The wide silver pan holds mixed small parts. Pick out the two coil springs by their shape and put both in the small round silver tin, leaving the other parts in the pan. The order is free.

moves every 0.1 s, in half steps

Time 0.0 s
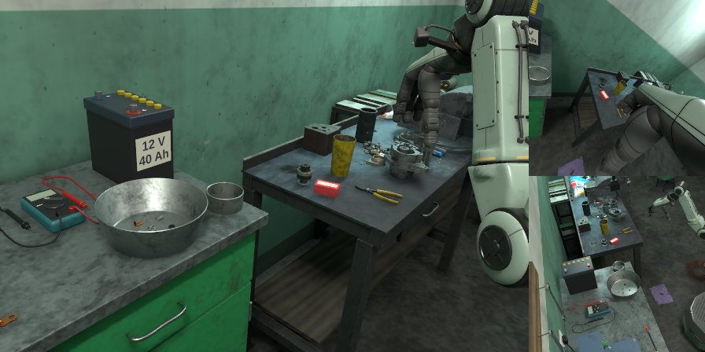C526 R576567441500600500491500600115t519487648i527625649m505626650r484626645e592580363

hold
Rm500498500
Ri497500500m500477498r500488501
Ri495500500m501448482r500451492
Ri493500499m502436455r502430465
Rm502454450r503441438
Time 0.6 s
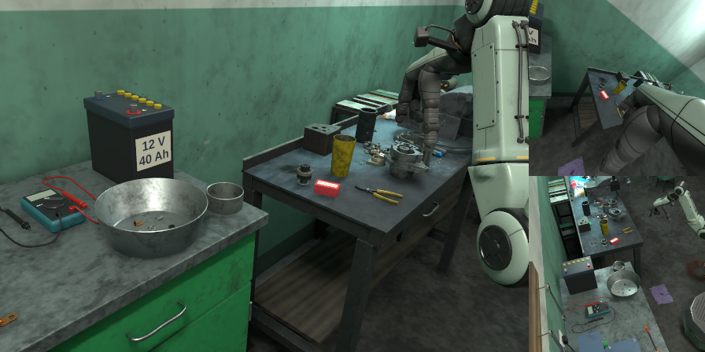C526 R576567441500600500491500600086t519487648i521622649m506562618r484562623e592580363

Rm502481465r504473445
hold
Rm500498492r500500491
Ri500501500m500499494
R490504499t500503501i500497500m500500496
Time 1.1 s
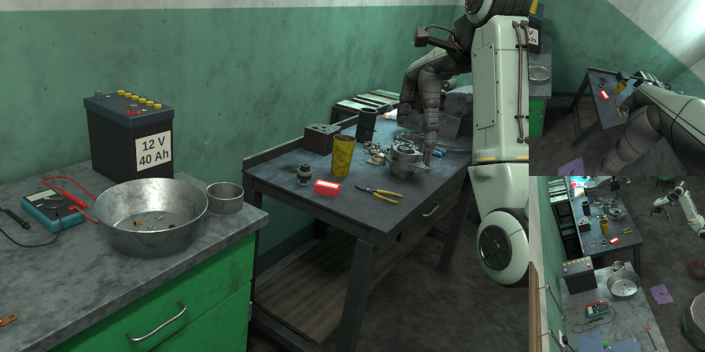C526 R576567441500600500491500600080t520487648i520621650m508552590r487548580e592580363

R472510499503500500500t500507501i500494500
R450516495509498502500t500510501i500491500
R430520491519496506500t500511500i500490500
R422524488526496507500t500510500i500490500
R422526488530494511500t500510500i500490498
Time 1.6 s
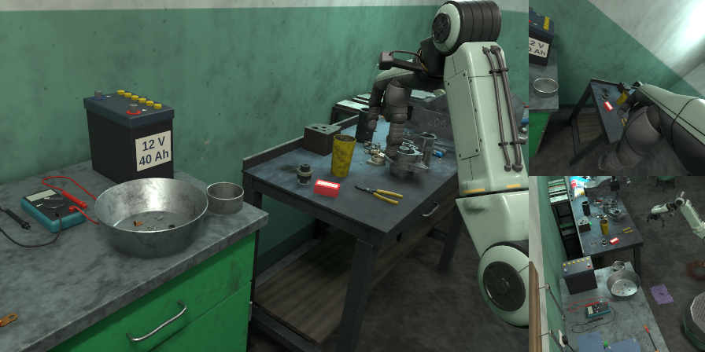C526 R561572440497599512489488599060t520501649i520607650m508553590r487548580e588584351

R423528490533492514500t500510500i500490492
R423528490533490514500t500510495i501490486
R423528490532488515500t501511488i502491483
R423528490529486518500t501510484i502491489
R419530491525484517500t501507487i501491495
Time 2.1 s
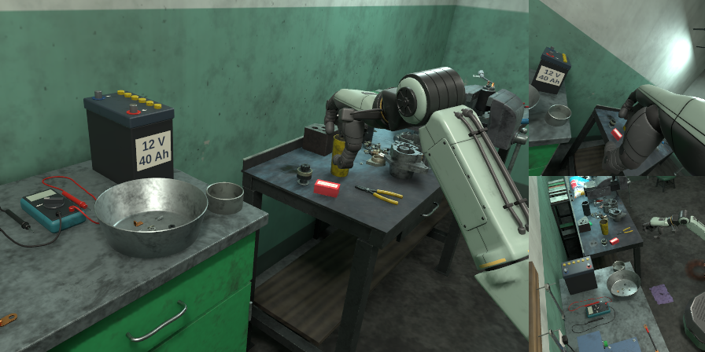C526 R536580439480589541482456588032t521520635i522588631m508553590r487548580e594589329

R412532493518482513500t501507491i501490499
R405532495510480509500t501508496i501490500
R404532496506482505500t501510498i501495500
R404532496501482501500i501495500
R401532496499482499500t500506500
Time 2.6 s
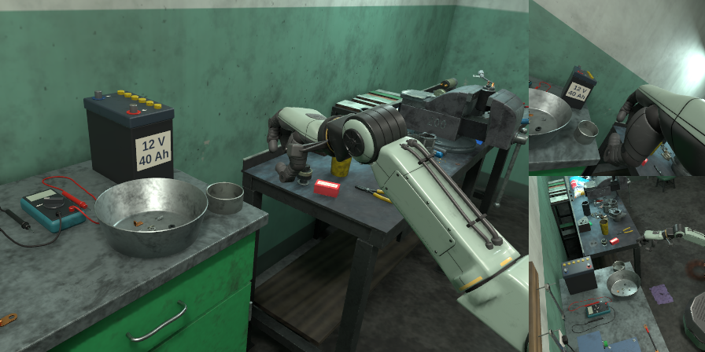C526 R512588437470585542471449581015t522531629i524578631m508553590r487548580e592589329

R401530496494482495500t500504500i500498500
R399528498489482488500t500499499i500497499m500500499
R399528498486484479500i499500500m500500499
R398528499485484475500t500502500m500500501
R397526498485484475500t500501500i500500499m500500501
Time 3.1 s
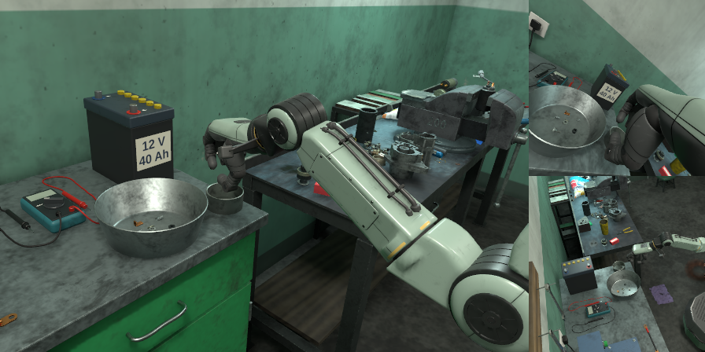C526 R482598436480594527450466579011t522534629i524576631m508552590r487548580e575584343

R398526497483484474500t500502499i500497499m500500499r500500499
R405526498486486474500t500502500i500501500m500500499r500500501
R415526498487488475500t500501500i500500501r500500501
R422530500488490478500t500503499i500498499m500500499r500500499
R435532500491492481500t500499500i500501500m500500501r500500499
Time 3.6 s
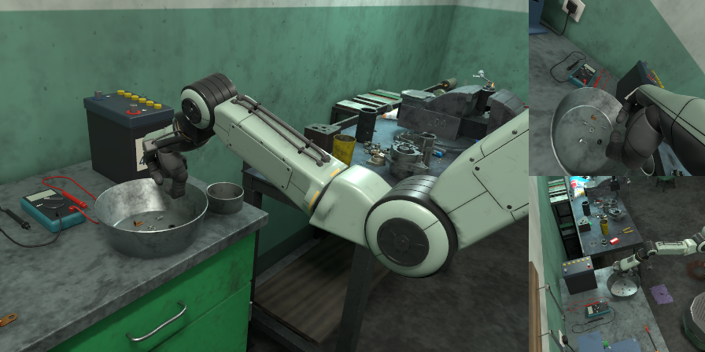C526 R458606434501599514436490576007t522537628i524574630m508552588r487548579e551570356

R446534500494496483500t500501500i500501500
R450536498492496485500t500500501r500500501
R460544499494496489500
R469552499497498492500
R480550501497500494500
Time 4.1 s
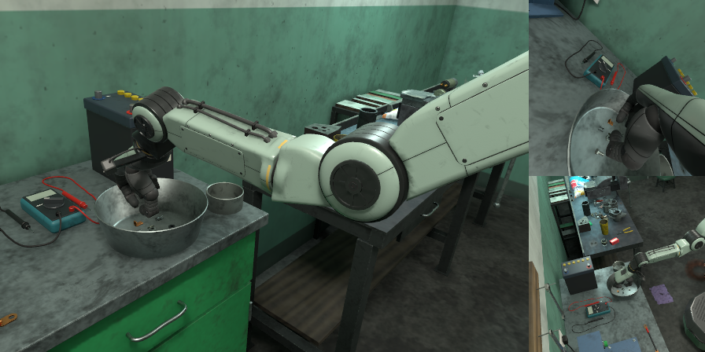C526 R447619433514599508433503574008t522537629i524575630m508552590r487548580e536557362

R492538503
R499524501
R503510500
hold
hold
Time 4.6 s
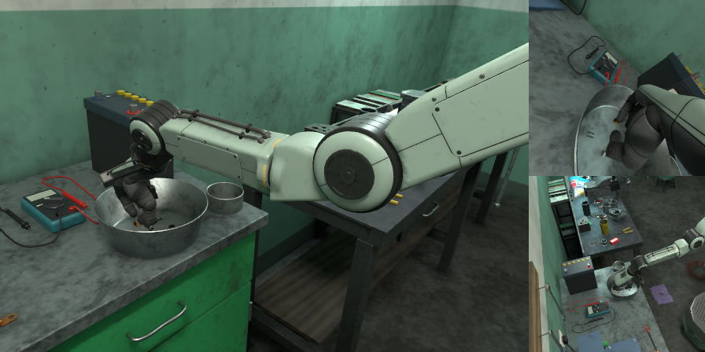C526 R447624434514599508433504574008t522537629i524575630m508552590r487548580e534554363

R500500500500498500500
R498502490497494503500
R498504482496490507500
R500506479494484513500
R500504479491478516500
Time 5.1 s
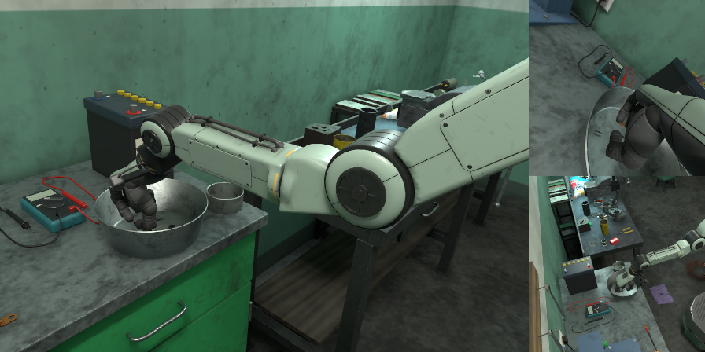C526 R446625430506600505426501567008t522537629i524575630m508552590r487548580e538559362

R500504479490476518500
R499506480488476519500
R499512483490476518500
R499516486491478516500
R501524493492486512500
